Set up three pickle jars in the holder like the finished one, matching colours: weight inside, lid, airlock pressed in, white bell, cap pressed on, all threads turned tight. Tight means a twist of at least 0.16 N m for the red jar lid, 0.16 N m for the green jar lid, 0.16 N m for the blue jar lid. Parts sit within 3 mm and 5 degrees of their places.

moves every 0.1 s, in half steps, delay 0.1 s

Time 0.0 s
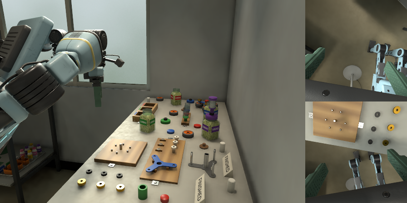C516 R450556450501600499519499402110e432528380 L385555541499600500519501402110e310519545

hold
R500496500 L500496500
R498488499e503500503 L500488500e502498510
R497478500e506496505 L497478500e503492515
R499468502e503484505 L497470500e500480516
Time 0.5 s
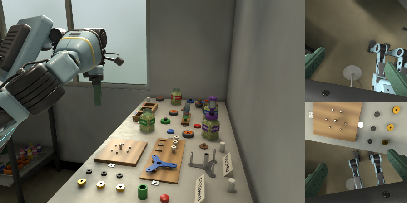C516 R450553450501600500519499402110e432528380 L385552541499600501519501402110e310518547

R500460500e500474506 L498462499e501470511
R500452500e496468507 L500452500e503466508
R500448500e494466510 L500446500e503464505
R500452500500500497500e493466508 L500454500e502464504
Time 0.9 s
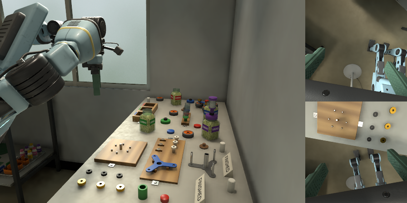C516 R450543450501600500519499402110e431521382 L384542541499600501519501402110e311510549

R500458500e496468505 L500460500501500498500e500464503
R500460500500500500500e496468505 L500460500e500464503
R500458500e493464505 L500458500e500462503
R500460500e495464503 L500460500e500462503
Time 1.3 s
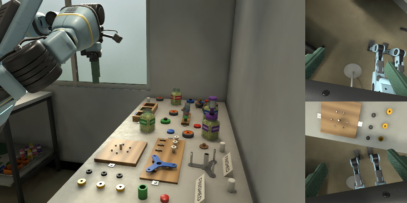C516 R450533450502600500519499402110e430513383 L384533541500600501519501402110e311502549

R500458500e495464503 L500458500e500462503
R500456500e493462505 L500456500e502460501
R500460500e493462502 L500458500e499460502
R500460500e493460502 L500460500e499460502
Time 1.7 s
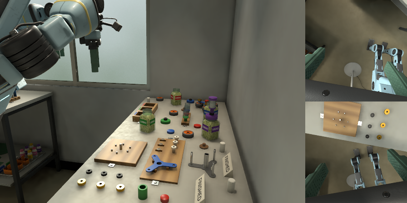C516 R450524450501600500519499402110e429505384 L384523541500600501519501402110e311493549

R500456500e492458503 L500458500498500499500e499460502
R498456499e490458502 L500458500e499458502
R497458500e492458501 L498458499e499458502
R500458500501500498500e490458502 L498456499e499456502
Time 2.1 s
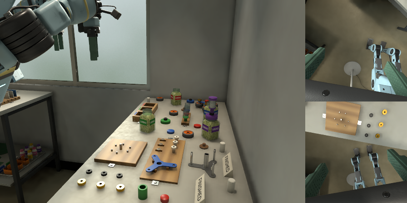C516 R449515450501600500519499402110e427496385 L384514541501600500519500402110e311484550

R500456500e489458504 L500458500e497454500
R500460500e489460504 L500460500e499454502
R500462500e488458505 L500460500e499454502
R502462501e485458505 L502462501e499454502
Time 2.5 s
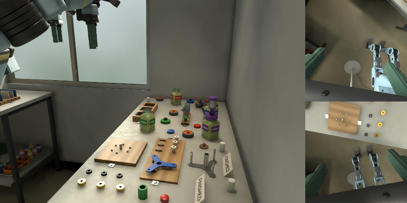C516 R449505450502600500519500402110e424487385 L384505541501600500519500402110e311474550

R502470501499500502500e486464507 L502470501e500454503
R503484500e489472504 L503480500e499460504
R506496500 L504492501500500503500e505476504
R506504500 L504500501e507494504
